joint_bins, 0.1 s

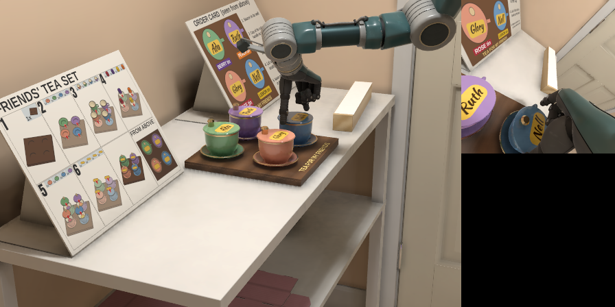R joints 25 14 -36 75 -5 -110 123, 498 -196 874, -1 0 -100, -15 -99 0, 68, tips 15 -9 124, 15 103 124, 6 44 74, -10 40 66, -22 39 59. Torso joints 894. Base. Camera -64 1401 1433, 39 -85 -36, -91 -41 -2

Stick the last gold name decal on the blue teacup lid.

128 128 128 128 128 128 128 180 128 128 128 128 128 128 128 128 128 128 128 128 128 128 128 128 128 128 128
